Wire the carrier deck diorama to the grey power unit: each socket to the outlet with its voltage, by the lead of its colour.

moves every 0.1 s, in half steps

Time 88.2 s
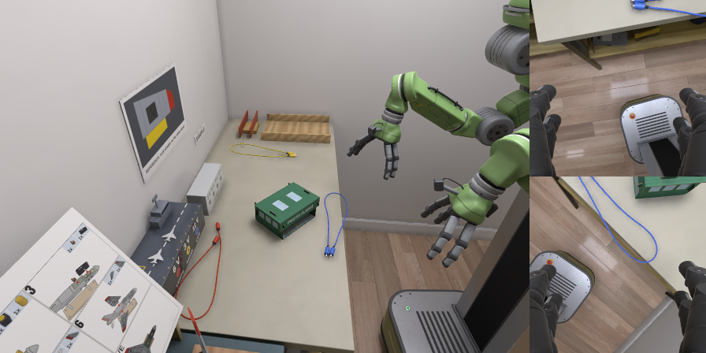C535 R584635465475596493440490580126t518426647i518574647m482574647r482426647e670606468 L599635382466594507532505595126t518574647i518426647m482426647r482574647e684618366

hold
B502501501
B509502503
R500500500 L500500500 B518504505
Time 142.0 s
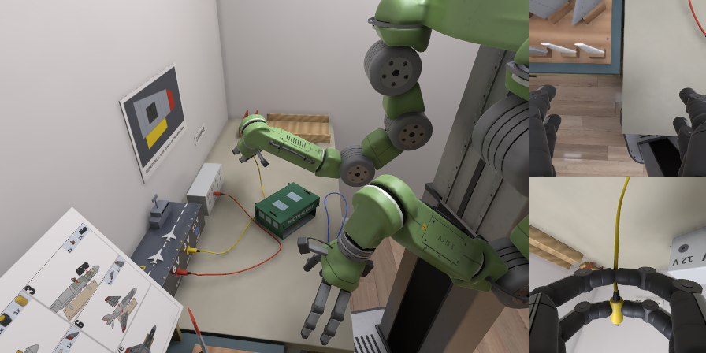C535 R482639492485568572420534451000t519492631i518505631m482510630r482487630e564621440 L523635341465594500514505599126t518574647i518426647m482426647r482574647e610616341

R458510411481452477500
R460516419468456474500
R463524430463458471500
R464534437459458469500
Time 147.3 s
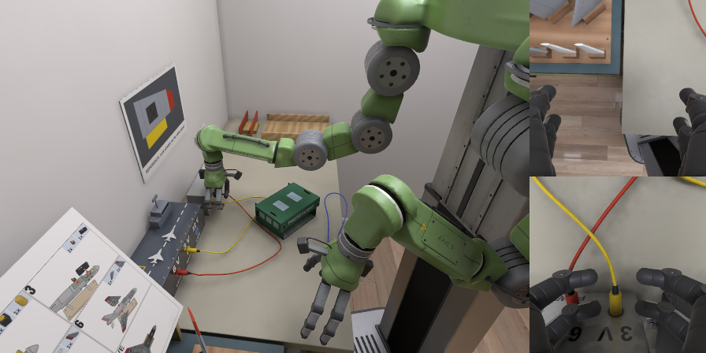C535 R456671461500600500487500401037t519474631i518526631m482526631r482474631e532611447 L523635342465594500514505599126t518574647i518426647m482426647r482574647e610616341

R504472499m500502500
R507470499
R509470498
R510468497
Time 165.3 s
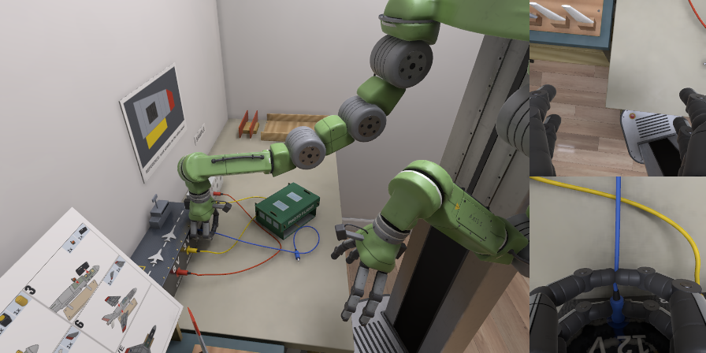C535 R451674426500600500482500402000t519492630i518504631m482511629r482488630e527605440 L540635350465594497505505600126t518574647i518426647m482426647r482574647e628616356

R504500502500500500500
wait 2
R503500500t499515489i500477481m500478485r500523484
R500500500t499506494i500488490m500487492r500514491
Rt500495499i500506498m500501499r500500499
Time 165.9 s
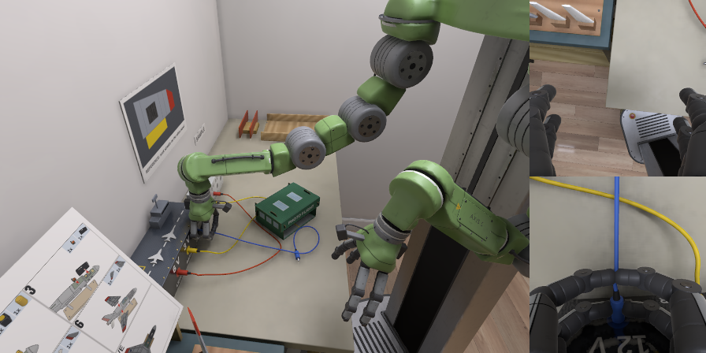C535 R451674426500600500483500402000t518492630i518504630m482511629r482488630e526605440 L541635350465594497505505600126t518574647i518426647m482426647r482574647e629616356

Rt500489501i500515500m500508501r500493501
Rt500488501i500518501m500510501r500492501
Rt500491502i500514502m500509502r500492502
Rt500497501i500505501m500504501r500497501
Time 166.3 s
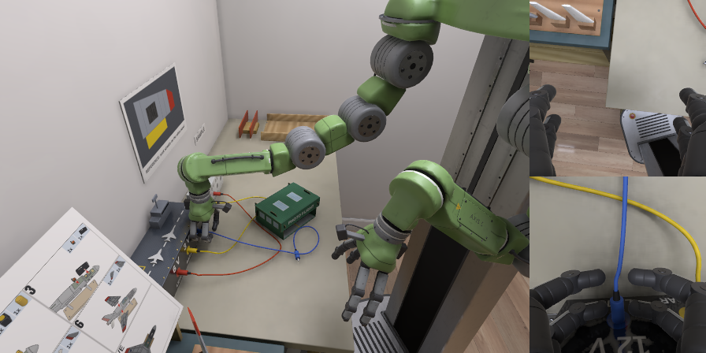C535 R451675426500600500482500402023t518480630i518519630m482519630r482480630e526605440 L541635350465594497505505600126t518574647i518426647m482426647r482574647e629616356

Rm500500501
R503496500t500499500i500501500m500501500r500499500
R503494500t500495500i500505500m500505500r500495500
R503492500
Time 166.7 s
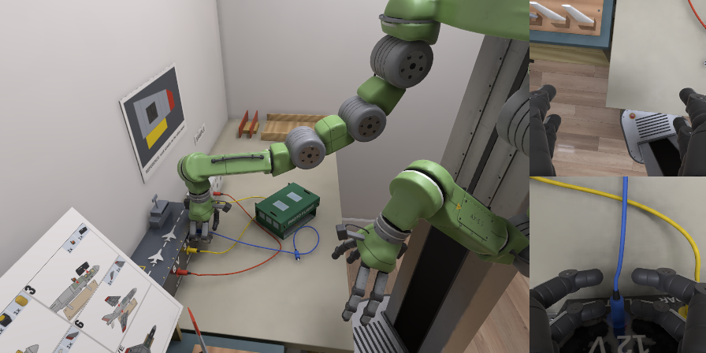C535 R451674426500600500482500402028t519478631i518522631m482522631r482478631e526605440 L541635350465594497505505600126t518574647i518426647m482426647r482574647e629616356

R503486500
R503478500
R504472499
R509470498
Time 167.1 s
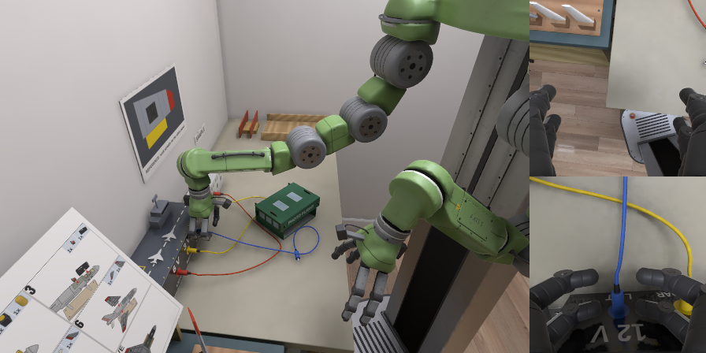C535 R451670426500600500482500402035t519475631i518525631m482525631r482475631e527605440 L541635350465594497505505600126t518574647i518426647m482426647r482574647e629616356

R516470497
R525472495500498500500
R546466490501490504500
R568456485500478510500
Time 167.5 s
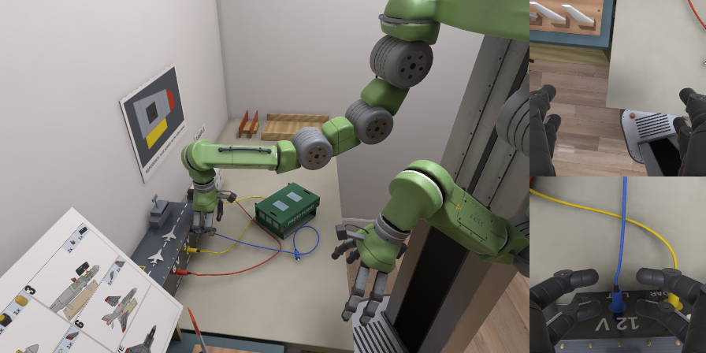C535 R457664425498600501486500401035t519475631i518525631m482525631r482475631e533607440 L541635350465594497505505600126t518574647i518426647m482426647r482574647e629616356

R584460483501458517500
R591470482505438522500
R590480480509428524500
R584488480512426521500
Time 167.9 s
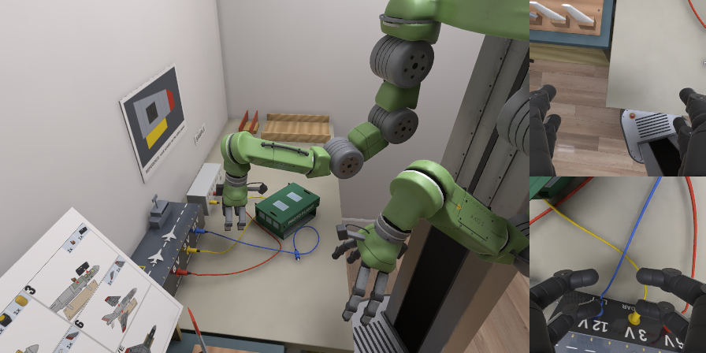C535 R475657421482598500526504403035t519475631i518525631m482525631r482475631e557617442 L541635350465594497505505600126t518574647i518426647m482426647r482574647e629616356

R585492477516422513500
R586494476522420505500
R583498476526422497500
R583500476528424490500
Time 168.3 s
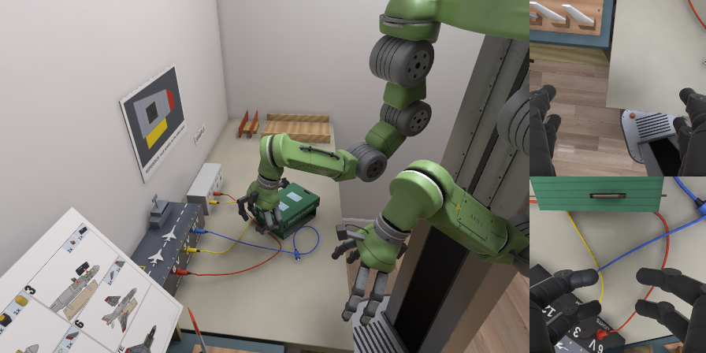C535 R492655416476597502573519435035t519475631i518525631m482525631r482475631e573621445 L541635350465594497505505600126t518574647i518426647m482426647r482574647e628616356

R579504477528428480500
R573510476527430473500e505496493 Le500498500
R570524479527432470500e503488495
R569536483524438470500
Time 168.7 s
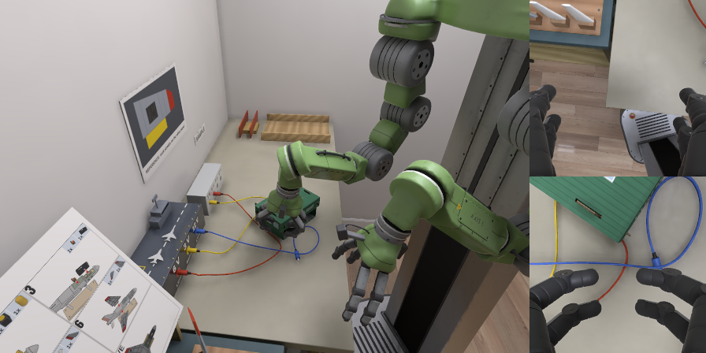C535 R509657411489599512598513485035t519475631i518526631m482526631r482475631e576620445 L541635350465594497505505600126t518574647i518426647m482426647r482574647e629615356

R559556493518454475500
R545570504512470483500
R526558510505486491500
R512536508
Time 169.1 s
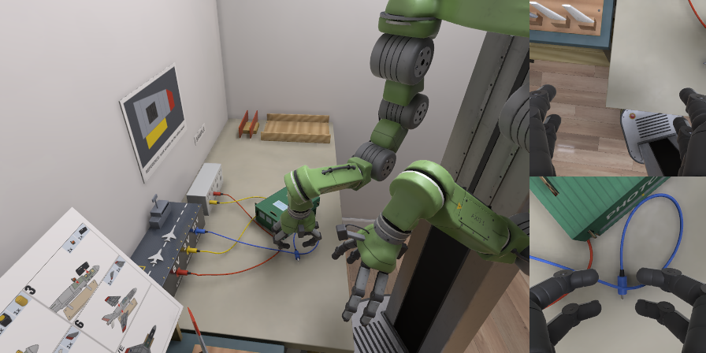C535 R519670412498598521599500511035t519475631i518526631m482525631r482475631e579622446 L541635350465594497505505600126t518574647i518426647m482426647r482574647e629615356

R504518505
hold
hold
hold
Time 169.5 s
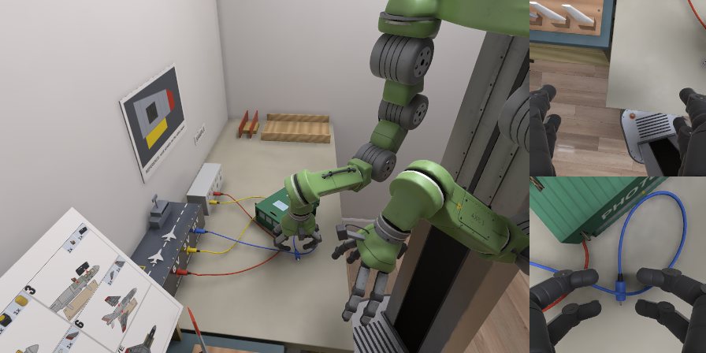C535 R519672412498598521599500510035t519475631i518526631m482525631r482475631e580623447 L541635350465594497505505600126t518574647i518426647m482426647r482574647e629615356

R503512516
R503524529
R502528527
R501528517
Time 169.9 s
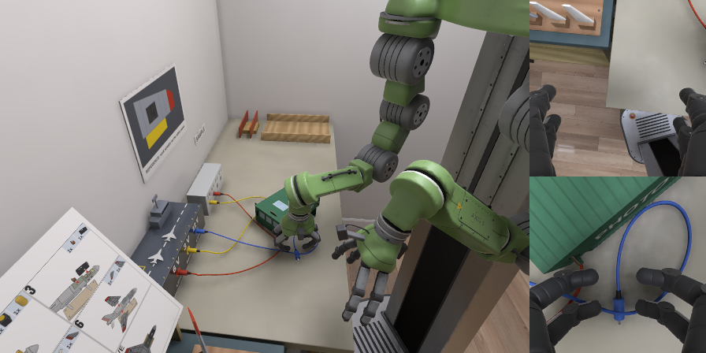C535 R520677417498598520599499510035t519475631i518526631m482525631r482475631e582625449 L541635350465594497505505600126t518574647i518426647m482426647r482574647e629615356

R499524506
R500520497
R502512483494500499500
R504506471486500499500
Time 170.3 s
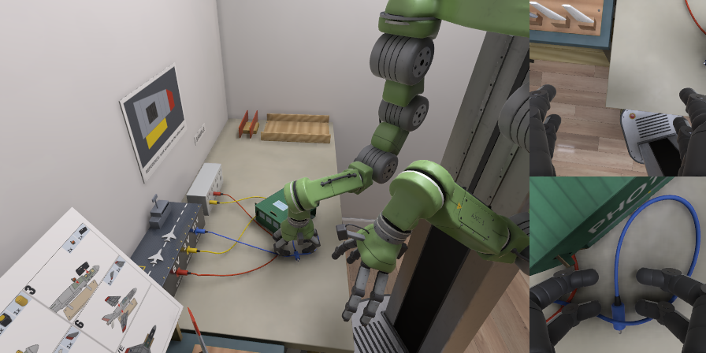C535 R520681415499598518599499510035t519475631i518526631m482525631r482474631e582626449 L541635350465594497505505600126t518574647i518426647m482426647r482574647e629615356

R507502461479500499500
R507502458477500498500
R507502461480500498500
R505502468484500500500r500501499
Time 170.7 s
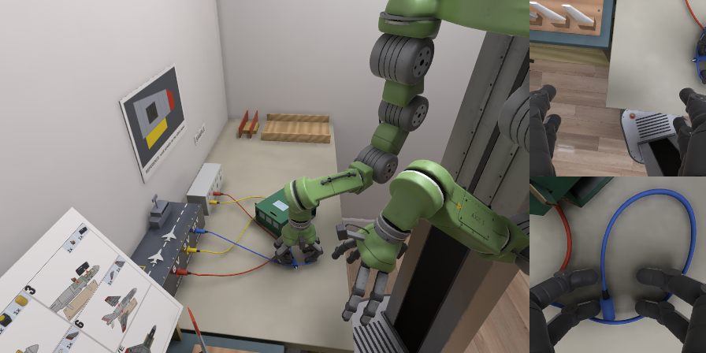C535 R521682406500600503599500510035t519475631i518526631m482525631r482474631e582626449 L541635350465594497505505600126t518574647i518426647m482426647r482574647e629615356

R503502482492500499500
R502500493
hold
hold
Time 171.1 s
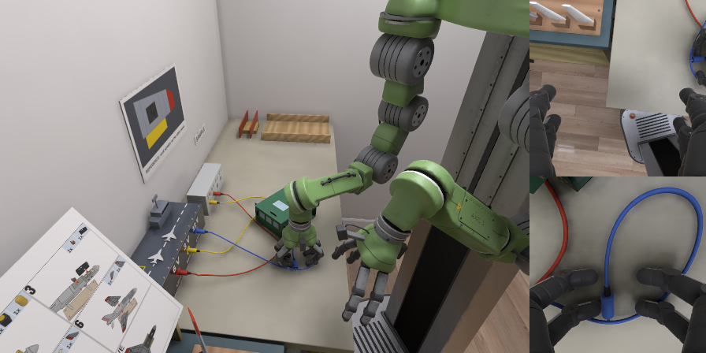C535 R521682404500600501599500510035t519474631i518526631m482525631r482474630e582626449 L541635350465594497505505600126t518574647i518426647m482426647r482574647e629615356

R495500504t500503500i500497500m500497500r500502501
R489500506498502501500t500505500i500495500m500495500r500505501
R488500505i500495500m500495500
R493498504500502500500t500503500i500495500m500495500r500505500
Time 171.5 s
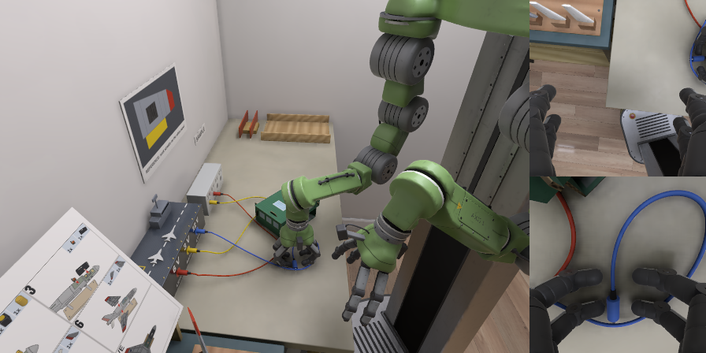C535 R519682405500600500600500509026t519479631i518521631m482521631r482479631e582627449 L541635350465594497505505600126t518574647i518426647m482426647r482574647e629615356

Rt500502500i500495500m500495500r500506500
R500500500500502500500t500502500i500495500m500495500r500506500
Rt500503500i500495500m500495500r500506500
Rt500504500i500495500m500495500r500506500
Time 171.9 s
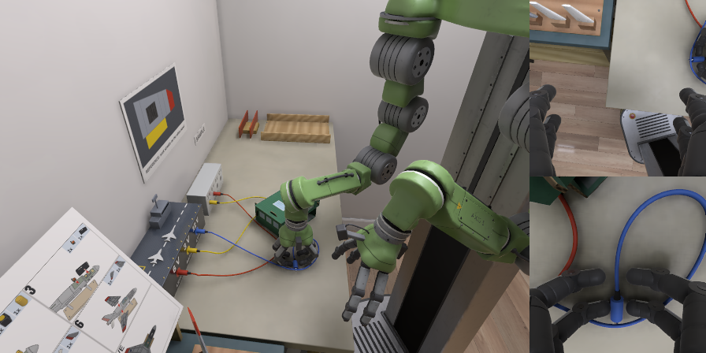C535 R519682405500600500600500508018t519482631i518515631m482515631r482485631e581626448 L541635350465594497505505600126t518574647i518426647m482426647r482574647e629615356

Rt500504500i500495500m500495500r500506500
Rt500504500i500495500m500495500r500503500
Rt500504499i500495500m500500499r500500499
Rt500505499i500495500m500500499
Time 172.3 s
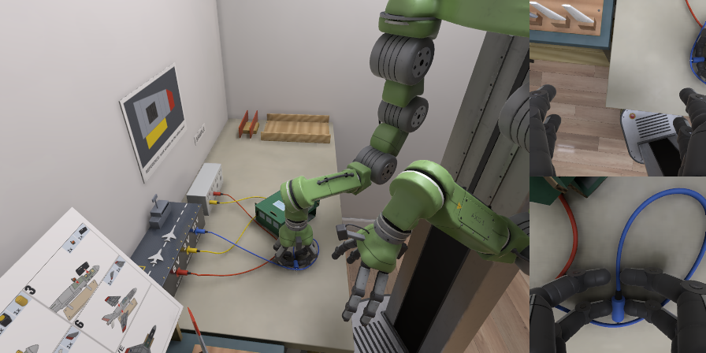C535 R519682405500600500600500508007t519487631i518510631m482513631r482486631e581626448 L541635350465594497505505600126t518574647i518426647m482426647r482574647e629615356

Rt500505500i500495500
Rt500504500i500495500
Rt500504500i500495500
R501498502t500504500i500494500
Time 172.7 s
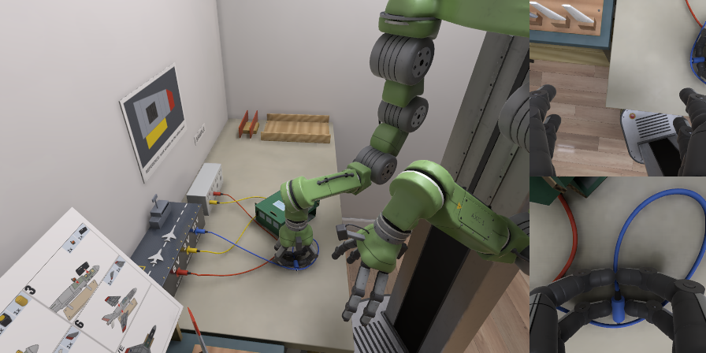C535 R519682405500600500600500508000t519491632i518506632m482514631r482486631e581626448 L541635350465594497505505600126t518574647i518426647m482426647r482574647e629615356

R501498507t500505499i500494499
R499500514t500501498i500497498m500499499r500502499
R500500518t500508494i500487491m500488494r500512494
R500500518t500515488i500478482m500480487r500521487
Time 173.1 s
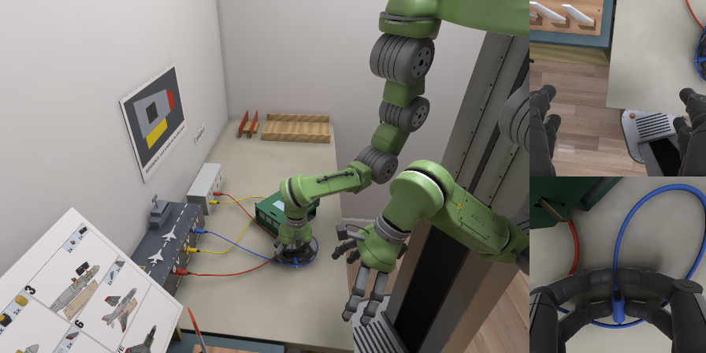C535 R518682408500600500600500508000t519491632i518505632m482512630r482488630e582627449 L541635350465594497505505600126t518574647i518426647m482426647r482574647e629615356

Rt500519485i500473477m500475482r500525482
R501500504t500518486m500476483
Ri500474478
hold
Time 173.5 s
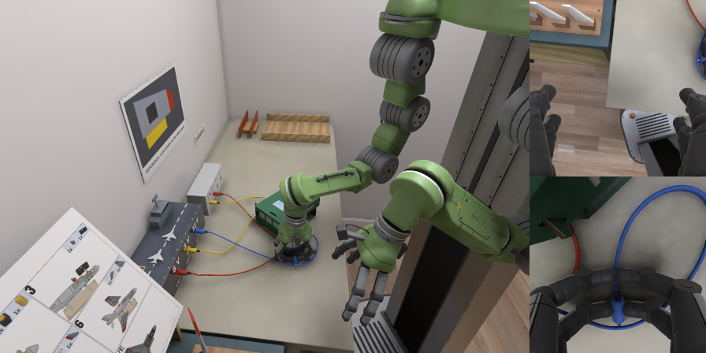C535 R518682409500600500600500508000t519492631i518505632m482511630r482488630e583627450 L541635350465594497505505600126t518574647i518426647m482426647r482574647e629615356

hold
hold
hold
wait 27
R500496500
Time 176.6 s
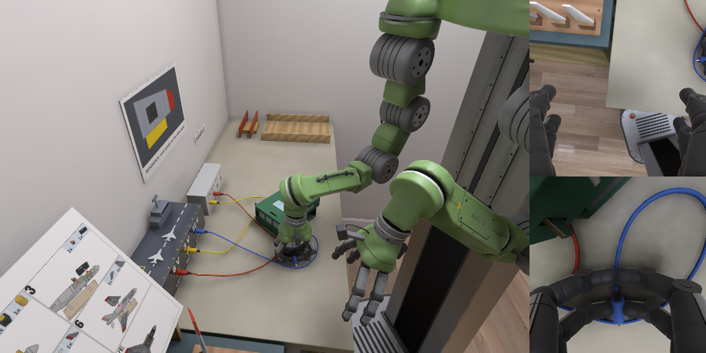C535 R518682409500600500600500508000t519492631i518505632m482511630r482488630e583627450 L541635350465594497505505600126t518574647i518426647m482426647r482574647e629615356

R497486500
R492472499
R483448498501500507500
R475424497501500514500
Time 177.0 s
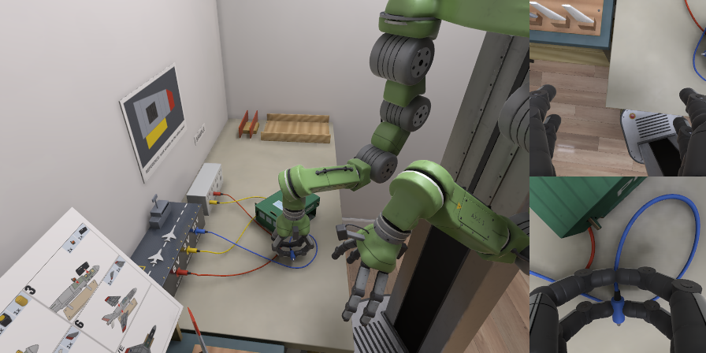C535 R515674408496600500600504508000t519492631i518505632m482511630r482488630e581625449 L541635350465594497505505600126t518574647i518426647m482426647r482574647e629615356

R471406496503500529500
R469400494505500540500
R469398494505500547500
R468398495508500551500
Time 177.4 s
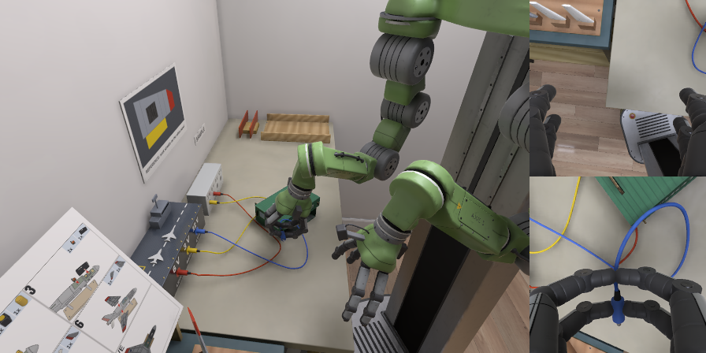C535 R507652407467594503594533509000t519492631i518505632m482511630r482488630e583623449 L541635350465594497505505600126t518574647i518426647m482426647r482574647e629615356

R468400495509500552500
R468402493509500552500
R468400493507500543500e490506488
R467398494507500533500e474500472
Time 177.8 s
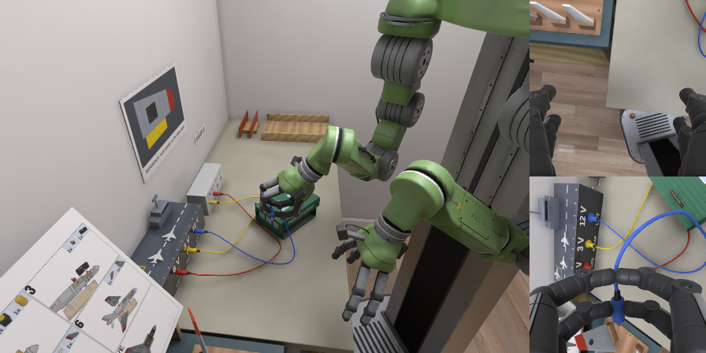C535 R499630406437577508578562511000t519492631i518505632m482511630r482488630e583624449 L541635350465594497505505600126t518574647i518426647m482426647r482574647e629615356

R465398495505502519500e459486456
R465396495504502507500e443474440
R465396498504502502500e436464438
R464398504504504502500
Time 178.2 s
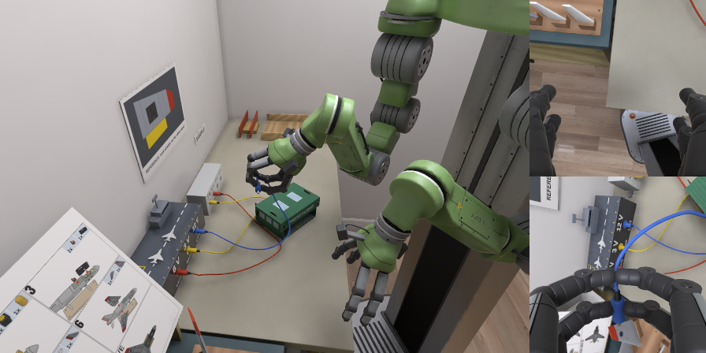C535 R491607405433573511574566512000t519492631i518505632m482511630r482488630e572619437 L541635350465594497505505600126t518574647i518426647m482426647r482574647e629615356

R461398516497512503500
R463406533493522504500
R464422558487534506500
R468444578481544508500
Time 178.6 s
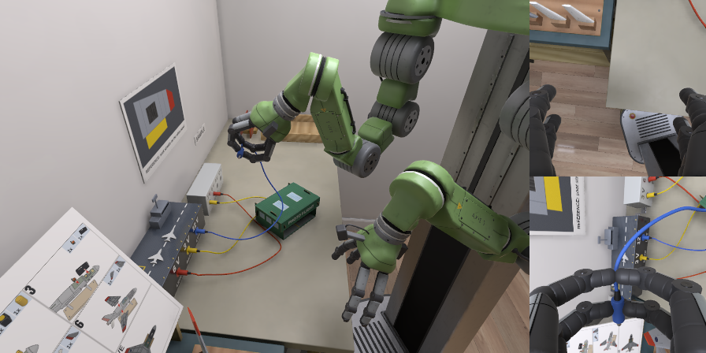C535 R483589414434572519573568492000t519492631i518505632m482511630r482488630e560607430 L541635349465594497505505600126t518574647i518426647m482426647r482574647e629614356

R474472594479550509500
R480496605479552509500
R485514608480554511500
R488526605480554511500
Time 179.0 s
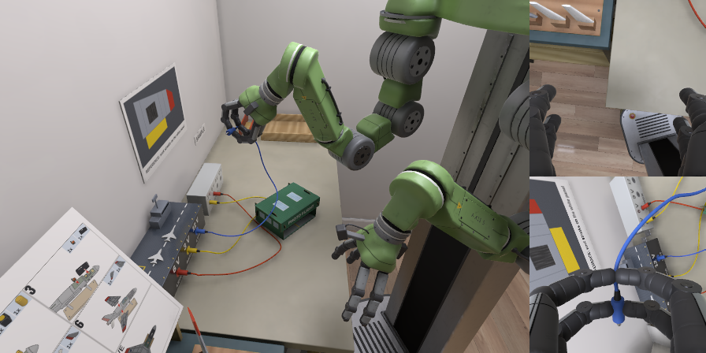C535 R478589437439572533557569455000t519492631i518505632m482511630r482488630e557605436 L541635350465594497505505600126t518574647i518426647m482426647r482574647e629614356

R490538601480554514500
R489544597481554515500
R490552591483552517500
R490560589481552518500
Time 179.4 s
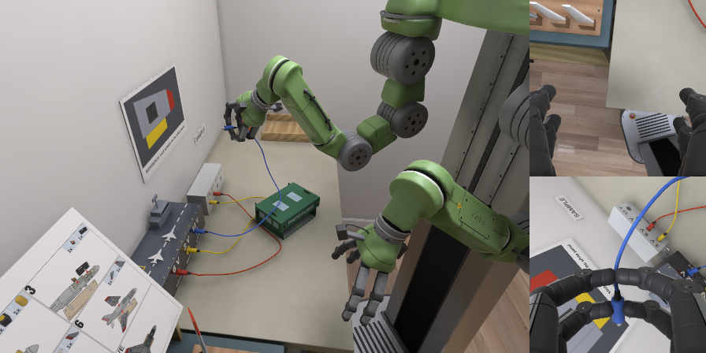C535 R475600458447572545526564428000t519492631i518505632m482511630r482488630e559610443 L541635350465594497505505600126t518574647i518426647m482426647r482574647e629614356

R489570581481552521500
R487576575482550522500
R488584567484546521500
R487590560484540518500
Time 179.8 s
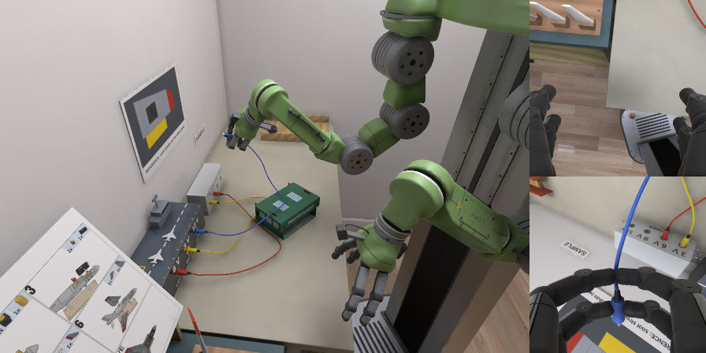C535 R472617474454571553488554417000t519492631i518505632m482511630r482488630e563616448 L541635350465594497505505600126t518574647i518426647m482426647r482574647e629614356

R489594553484532508500
R491594546478522495500
R492594540469512481500
R492592538463504471500
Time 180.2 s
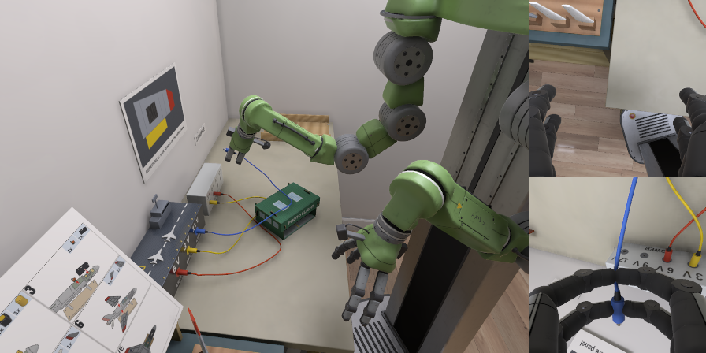C535 R470638484468584545479539411000t519492631i518505632m482511630r482488630e561618451 L541635350465594497505505600126t518574647i518426647m482426647r482574647e629614356

R491590536459500466500
R492590538456500466500
R492588538456500469500
R492586538456500471500
